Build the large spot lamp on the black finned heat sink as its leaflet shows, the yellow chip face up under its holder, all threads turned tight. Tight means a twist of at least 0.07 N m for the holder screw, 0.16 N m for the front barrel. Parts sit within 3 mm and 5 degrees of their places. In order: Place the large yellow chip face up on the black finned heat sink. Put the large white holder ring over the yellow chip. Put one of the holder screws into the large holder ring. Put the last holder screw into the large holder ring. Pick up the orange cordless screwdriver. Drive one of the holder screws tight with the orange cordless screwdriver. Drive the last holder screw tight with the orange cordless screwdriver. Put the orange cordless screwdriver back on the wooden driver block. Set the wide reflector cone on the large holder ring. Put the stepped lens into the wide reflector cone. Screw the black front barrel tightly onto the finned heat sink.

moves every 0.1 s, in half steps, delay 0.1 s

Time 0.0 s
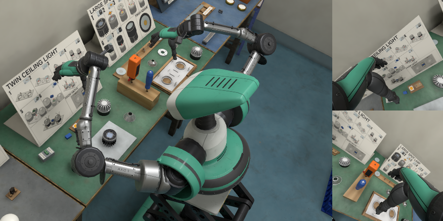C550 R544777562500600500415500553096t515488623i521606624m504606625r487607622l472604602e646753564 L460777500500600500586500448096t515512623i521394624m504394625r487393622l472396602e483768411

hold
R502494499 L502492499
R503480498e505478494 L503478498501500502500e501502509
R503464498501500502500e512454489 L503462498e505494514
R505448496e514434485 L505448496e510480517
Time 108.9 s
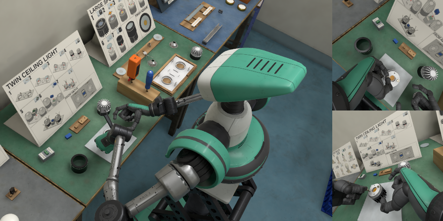C550 R508829496440549437428501569039t515509615i515584616m506543574r490540566l479539559e631805548 L498828480523567570573440533000t517465606i519446607m506457570r490459563l479460557e508777369

R512498476505540494500e504550420
R512500476505542496500e503548412
R511500475503542500500e502542407
R514502475500544503500e501534406
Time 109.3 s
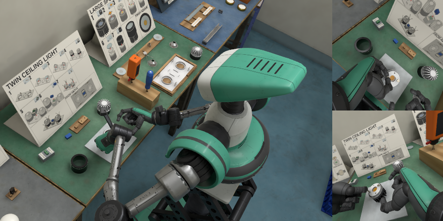C550 R510828493428554456448500586039t515509615i515584616m506543574r490540566l479539559e632814533 L498828480523567570573440533000t517465606i519446607m506457570r490459563l479460557e508777369

R512500476499542506500e499528410
R512502476497540507500e496520416
R509502479497534510500
R507500483497526507500
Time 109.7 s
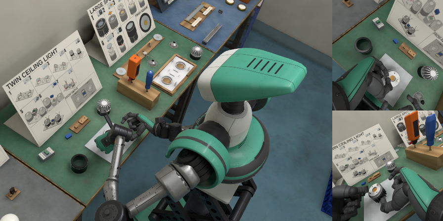C550 R513829489417551479475500597039t515509615i515584616m506543574r490540566l479539559e632820515 L498828480523567570573440533000t517465606i519446607m506457570r490459563l479460557e508777369

R505502489499518506500
R503500493
hold
R500500500
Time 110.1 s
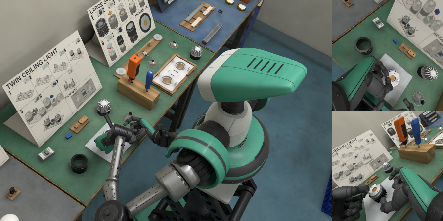C550 R514828487412547490489500599039t515509615i515584616m506543574r490540566l479539559e631821507 L498828480523567570573440533000t517465606i519446607m506457570r490459563l479460557e508777369

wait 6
L500502500
hold
L501502502
L501502502
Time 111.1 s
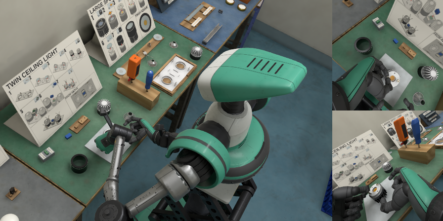C550 R513829487412547490488500599039t515509615i515584616m506543574r490540566l479539559e631821507 L498829480523567570573440533000t517465606i519446607m506457570r490459563l479460557e508777369

hold
L500502500
hold
hold
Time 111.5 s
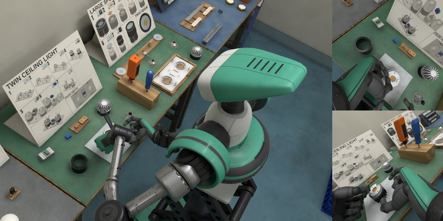C550 R513829487412547490488500599039t515509615i515584616m506543574r490540566l479539559e631821507 L498829480523567570573440533000t517465606i519446607m506457570r490459563l479460557e508777370

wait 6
L500502500
hold
L501502502
L501502502
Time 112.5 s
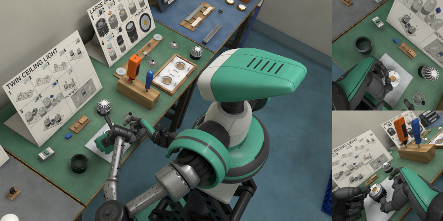C550 R513829487412547490488500599039t515509615i515584616m506543574r490540566l479539559e631821507 L498829480523567570573440533000t517465606i519446607m506457570r490459563l479460557e508778370

hold
L500502500
hold
hold
hold
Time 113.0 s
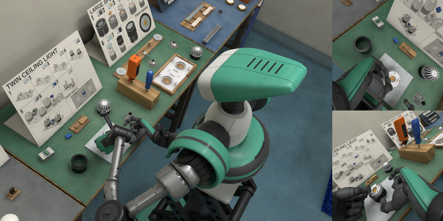C550 R513829487412547490488500599039t515509615i515584616m506543574r490540566l479539559e631821507 L498830480523567570573440533000t517465606i519446607m506457570r490459563l479460557e508778370

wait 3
Lt500499500i500501500
Lt500500501i500501500
Lt500501500i500499500
Lt500502500i500498500
Lt500503500i500497500
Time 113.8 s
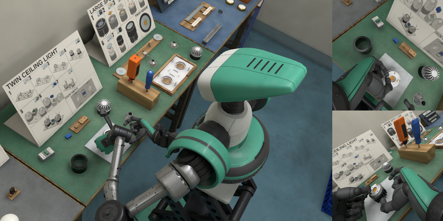C550 R513829487412547490488500599039t515509615i515584616m506543574r490540566l479539559e631821507 L498830480523567570573440533000t517465607i519446608m506457570r490459563l479460557e508778370

Lt500504500i499493500m500500502r500500501l500500501
Lt500502500r500500502l500500502
Li499495500m500500502
Lm500500502r500500502
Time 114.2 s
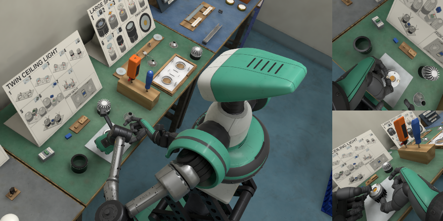C550 R513829487412547490488500599039t515509615i515584616m506543574r490540566l479539559e631821507 L498830480523567570573440533006t517469607i518439608m506457572r490459564l479460558e508778370

Ll500501501
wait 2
L500498500
L499496498
L498490497
L495484494
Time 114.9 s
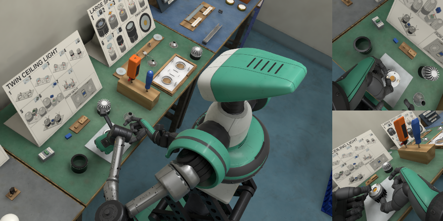C550 R513829487412547490488500599039t515509615i515584616m506543574r490540566l479539559e631821507 L498829480523567570573440533006t517468607i518438608m506457574r490459566l479461559e508778370

L493478493
L491474491
L493476493
L495482494
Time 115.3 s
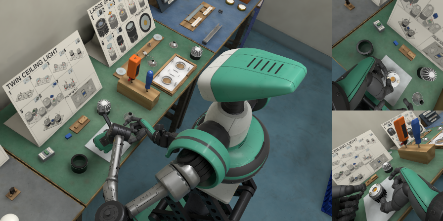C550 R513829487412547490488500599039t515509615i515584616m506543574r490540566l479539559e631821507 L496825479523567571573440533006t517468607i518438608m506457574r490459566l479461559e508775368

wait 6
L500498500
hold
hold
hold
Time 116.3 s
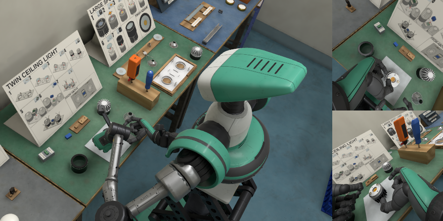C550 R513829487412547490488500599039t515509615i515584616m506543574r490540566l479539559e631821507 L496823478523567570573440533006t517468607i518438608m506457574r490459566l479461559e508774367

Lt500501501i500499502m500500501
Lt501507509i499490511m499499510
Lt501520516i501475517m498486535
Lt501534515i504464513m499463547
Lt499532508i505472505m500442537
Lt498523500i505486500m502454516
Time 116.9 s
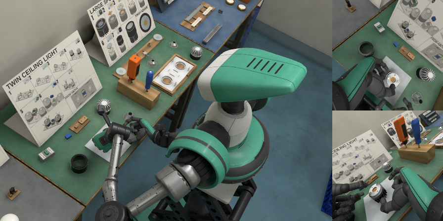C550 R513829487412547490488500599039t515509615i515584616m506543574r490540566l479539559e631821507 L496823478523567570573440533046t518489623i518411625m505444610r490459566l479461559e508774367

Lt497511498i503494499m502472502
Lm501490499
hold
hold
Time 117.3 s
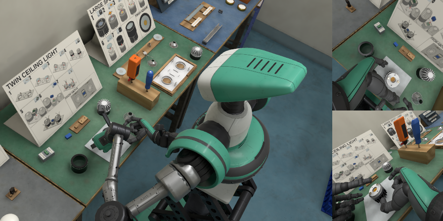C550 R513829487412547490488500599039t515509615i515584616m506543574r490540566l479539559e631821507 L496823478523567570573440533096t515512623i523395625m506395626r490459566l479461559e508774367

Rt500498502i500503503m499500504
Rt501492506i503510507m499505522
Rt500485508i504513508m498527543
Rt499483505i505516504m500552544
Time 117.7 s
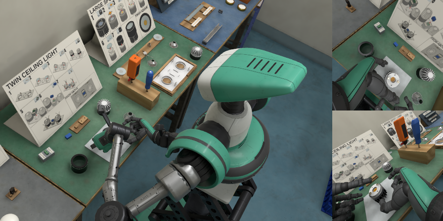C550 R513829487412547490488500599050t516504620i517592622m506545589r490540566l479539559e631821507 L496823478523567570573440533096t515512623i524395624m506394625r490459566l479461559e508774367

Rt499487502i506510501m499555526
Rt501495500i505505499m502534506
Rt501498500i503501500m502516500
Rt500499500
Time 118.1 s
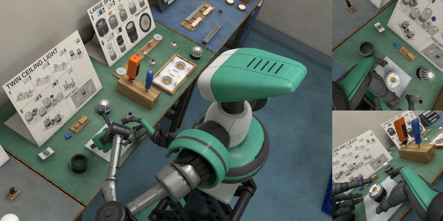C550 R513829487412547490488500599096t515489623i523605624m505602625r490540566l479539559e631821507 L496823478523567570573440533096t515512623i524395624m506394625r490459566l479461559e508774367

hold
R500498500t500504501i500494501m500497500 Lt500492502i500503501m500503500
R499492508508496497500t500510501i500489501m500490500 L499496498501504502500t500490501i500508501m500509500
R496482518515492494500t500514501i500488501m500489500 L498492497503510508500t500492501i500511501m500511500
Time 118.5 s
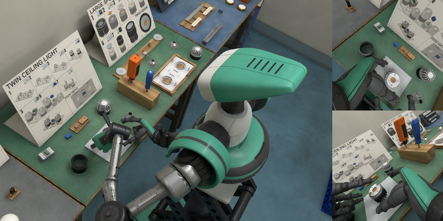C550 R513828487412547490488499599096t515490624i524601625m507604625r490540566l479539559e631821507 L496823478523567570573440533096t515508624i524396625m506396625r490459566l479461559e508774367

R491468531530484491500t500513500i500488500m500488500 L496490491509520516500t500495500i500504500m500505500
R488458541541476485500t500511500i500489500m500488500 L492490486514528527500t500499500i500501500
R481448546549468482500t500506500i500497500m500495500e476488576 L489492481519536533500t500496500m500501500r500500499l500500499
R477444546550464481500t500504500i500497500m500495500e468482585 L489496478520540538500t500499500i500501500m500502500r500500501l501500500
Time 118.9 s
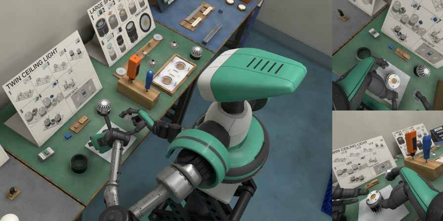C550 R512822493418557491474479594066t515507624i524586626m507588626r490540566l479539559e630821514 L494821476525565572584449517083t515502624i523404626m506403625r490459566l479461559e510770362

R472442547549462482500t500502500i500500499m500500499e464474587 L486500478524542540500t500497500r499500500
R471442545548460480500i500499500r500500499e463466589 L485500476525542541500t500501500i500501500r500500501l500500501
R470442544545458480500m500499500r499500500e458454592 L485500476525540541500m500501500
R470442544544456478500t500501500i500499500r500500499e457444595 L488502479524538540500
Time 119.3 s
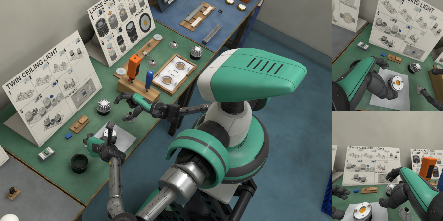C550 R506811503430571492446456572062t515509624i524586625m507587625r490540566l479539559e623816532 L492821472529561574595475483080t515500624i523405626m506405625r490460566l479461560e517762353

R470442544542454480500t499500500r500500501e460430595 L492512489521532532500
R470446544539452479500t500502500r501500500 L498522497515524524500
R478448548536450479500t500499500m500499500 L502526503509514513500
R489452553535450477500 L503524508505506506500
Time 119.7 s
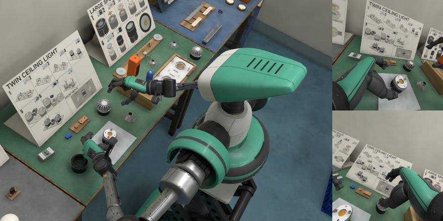C550 R500800512445583494421450536060t515510624i524585625m506585625r490540566l479539559e615802551 L491824469532558575592498462081t515501624i523405626m506406625r490460566l478461560e519760350

R502456558532448477500t500499500r499500500
R512462561528446477500
R517464564525446477500 L500498500
R518464566524444478500
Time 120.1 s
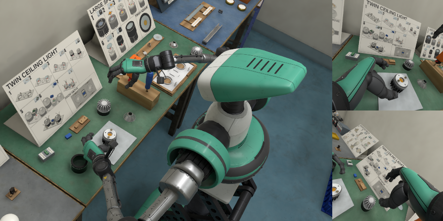C550 R502792524461592496408461493061t515509624i524585625m506585625r490540566l479539559e614782566 L491826470533557575592500460081t515501624i523405626m506406625r490460566l479461560e519764351

R518464566521444478500
R518466566517444476500
R518468566516442474500
R520468565514440475500
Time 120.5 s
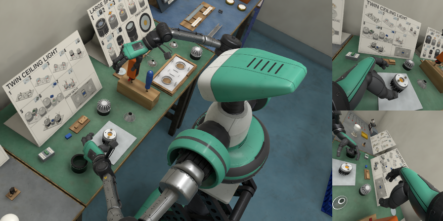C550 R507785538478598498414480454061t515509624i524585625m506585625r490540566l479539559e615769571 L491826470532557575592500460081t515501624i523405626m506406625r490460566l479461560e519764351

R518470563511442475500
R520474562508446477500 L500500500
R523492562505456479500
R525508558504470485500
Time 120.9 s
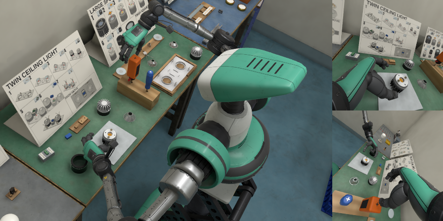C550 R511778551494600499437496423061t515509624i524585625m506585625r490540566l479539559e605764571 L491827470532557575592500460081t515501624i523405626m506406625r490460566l478461560e519764351

R523520545503484490500
R518520532
R510514517
hold
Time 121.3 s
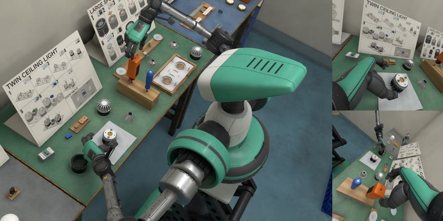C550 R516782559499600500445500416061t515509624i524585625m506585625r490540566l479539559e603763571 L491826470532557575592500460081t515501624i523405626m506406625r490460566l478461560e519764351

R500502500
hold
hold
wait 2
R502508496500498500500 L507508510
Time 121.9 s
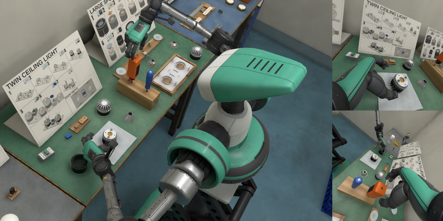C550 R516782559500600500445500417061t515509624i524585625m506585625r490540566l479539559e603763571 L491826470532557575592500460081t515501624i523405626m506406625r490460566l478461560e519764351

R503518493500496500500 L514520522
R504530492499494498500 L522534538
R504536495499494498500 L527542545
R502538496 L527542545
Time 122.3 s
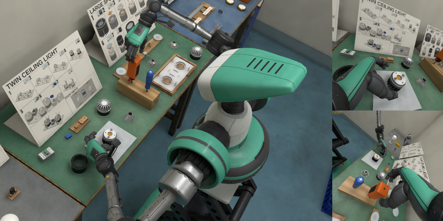C550 R517787558500600500447500415061t515509624i524585625m506585625r490540566l479539559e604764571 L494831476533557575592500460081t515501624i523405626m506406625r490460566l478461560e519769353

R500534497 L523534538
R502526499 L515524528
R500516500 L510514520e494518516
R500508500
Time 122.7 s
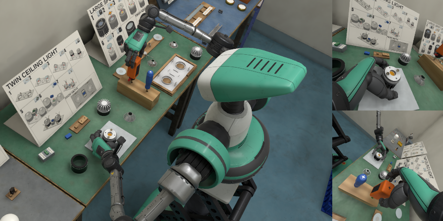C550 R517793558501600500448500414061t515509624i524585625m506585625r490540566l479539559e605767570 L498838483533557575592500460081t515501624i523405626m506406625r490460566l478461560e519780359

hold
L500500500
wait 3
Rt500505500i500495500m500495500 Lt500495500i500503500m500505500
hold
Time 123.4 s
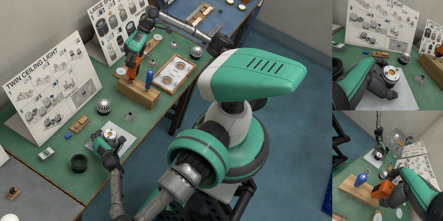C550 R517794558501600500448500414060t515509624i524584625m506584625r490540566l479539559e605768570 L499838484533557575592500460080t515501624i523405626m506406625r490460566l478461560e518781360

Rt500505500i500495500m500495500 Lt500495500i500503500m500505500
Rt500504500i500495500m500495500 Lt500495500i500503500m500505500
Rt500504500i500495500m500495500 Lt500495500i500503500m500505500
Rt500504500i500495500m500495500 Lt500495500i500503500m500505500
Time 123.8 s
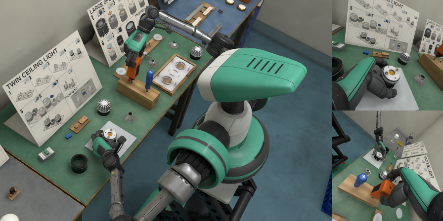C550 R517794558501600500448500414047t515515624i524577625m506577625r490540566l479539559e605768570 L499838484533557575592500460068t515494624i523410626m506413625r490460566l478461560e518781360

Rt500504500i500495500m500495500 Lt500496500i500503500m500505500
Rt500504500i500495500m500495500 Lt500496500i500503500m500505500
Rt500499500i500496500m500495500 Lt500496500i500503500m500499500
Rt500504499i500499500m500498499 Lt500496500i500503500m500499500
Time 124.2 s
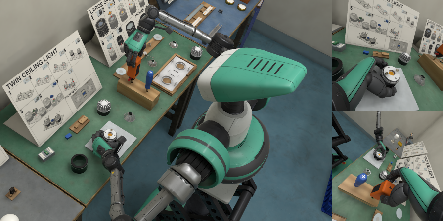C550 R517794558501600500448500414040t515518625i524572625m506572626r490540566l479539559e605768570 L499838484533557575592500460059t515489624i523413626m506418625r490460566l479461560e518781360

Rt501513498i499497499m500496498r500501498l500500498 Lt500501500i500504500
Rt501522495i499494498m500494497r500500497
Ri499492498m499492497l501500497 Li500504500
Rt501520496i499490498m499489497r500500497 Li500504500
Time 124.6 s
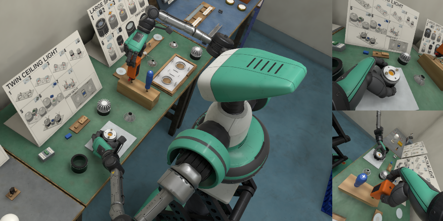C550 R517794558501600500448500414037t515520624i524572625m507572625r490540564l479539557e605768570 L499838484533557575592500460058t515490624i523417626m506416625r490460566l478461560e518781360

Ri499489498r500500497l501501498 Li500504500
Rl500500498 Lt500496500i500501500m500502500
Rm500490497r500500497l500500498 Lt500488499i500504499m500506499r500500498l500500498
Lt501480498i500508499m500509498r500500497l501500497
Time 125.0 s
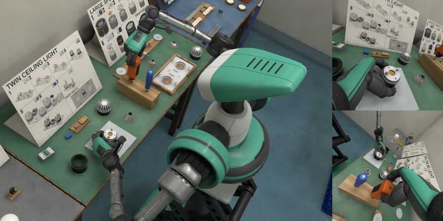C550 R517794558501600500448500414037t515520624i523571625m506572625r490540561l479540555e605768570 L499838484533557575592500460056t515489624i523419626m506417625r490460566l478461560e518781360

Rr500501497l500501498 Lt501480497i499510499m500509498
Lt501480497i499512499m500511498r500500497l501499497
Lm500512498r500500497
Rr500501499l500501498 Ll500500498
Lr500500497l500500498
Rt503531491i499485497m499485495r500501499l500501499 L502500499t502469493i499516497m499516496l500500498
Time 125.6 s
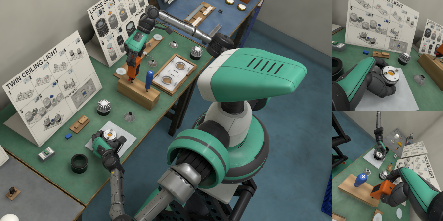C550 R517794558501600500448500414037t515520624i523571625m506572625r490541557l478541552e605768570 L499838484533557575592500460051t515486624i524421626m507419625r491460561l479460555e518781360

Rt504539486i498481495m499481493r500502499 L502502499t503460488i498521495m499520494r499500497l500499498
R500494500t504540485i498480494 L500504500m499521494r499499498l500499498
R500482500t504541484i498479493m500479492 Lt503459487i498522495m499522494
R500462500 Lr500499499l500499499
